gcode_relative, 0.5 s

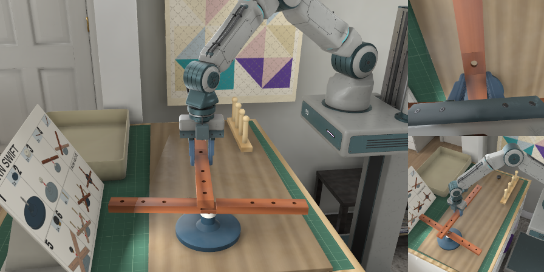R 602 285 941, -1 0 -100, -100 9 1, 36. Base. Camera 734 1203 1418, -14 -91 -40, -99 14 1

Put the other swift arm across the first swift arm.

G91 G1 X4.5 Y113.7 Z-0.6 A-0.1 B0.0 C-1.2 S0.3
